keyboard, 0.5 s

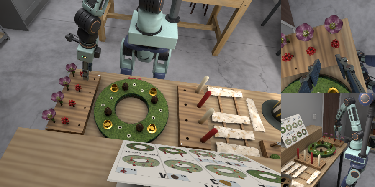R -214 620 524, -20 98 2, 10 0 100, 46. Base. Camera 716, 6 83 55, 100 -7 0

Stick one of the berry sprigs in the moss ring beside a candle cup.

> a36 f10 w35
